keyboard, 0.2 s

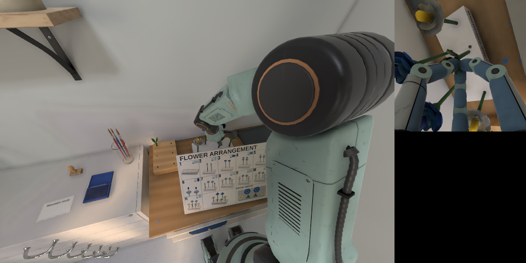R 117 541 454, 33 88 33, -64 47 -61, 0, tips 0 -9 146, 7 4 146, -6 4 146. Base. Camera 1509, 0 72 69, 100 0 0

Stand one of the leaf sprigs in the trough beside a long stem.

> a1 f7 w4 e1
